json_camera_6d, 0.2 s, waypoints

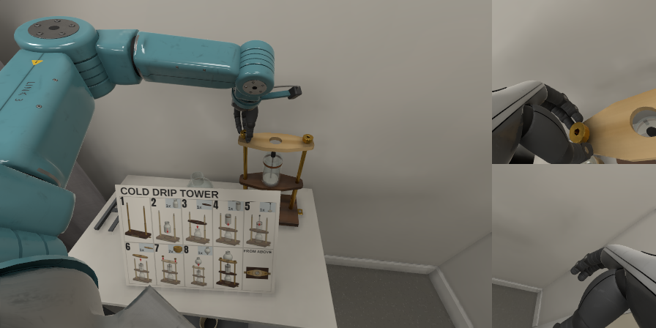R 706 117 248, 0 74 67, 55 -56 62, 86, tips 15 -4 124, 24 97 126, 6 97 125. L -2 -85 557, 1 75 67, 32 63 -71, 30, tips 15 -24 124, 24 -69 125, 6 -69 125. Base. Head 33 42. Camera 651, 0 -74 -67
{"right": {"position": [0.706, 0.117, 0.248], "rotation": [-0.837, -0.365, 0.408, 0.547, -0.560, 0.622], "gripper": 0.086, "thumb": [0.015, -0.004, 0.124], "index": [0.024, 0.097, 0.126], "middle": [0.006, 0.097, 0.125]}, "left": {"position": [-0.002, -0.085, 0.557], "rotation": [0.948, -0.217, 0.233, 0.319, 0.630, -0.708], "gripper": 0.030, "thumb": [0.015, -0.024, 0.124], "index": [0.024, -0.069, 0.125], "middle": [0.006, -0.069, 0.125]}, "base": [0.000, 0.000, 0.000], "head": [0.574, 0.733]}

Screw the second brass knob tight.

{"right": {"position": [0.706, 0.117, 0.249], "rotation": [-0.838, -0.366, 0.405, 0.546, -0.562, 0.621], "gripper": 0.086, "thumb": [0.015, -0.004, 0.124], "index": [0.024, 0.098, 0.125], "middle": [0.006, 0.097, 0.125]}, "left": {"position": [-0.001, -0.084, 0.558], "rotation": [0.681, -0.489, 0.546, 0.733, 0.454, -0.507], "gripper": 0.028, "thumb": [0.015, -0.026, 0.124], "index": [0.024, -0.069, 0.125], "middle": [0.006, -0.067, 0.125]}, "base": [0.000, 0.001, 0.001], "head": [0.572, 0.733]}
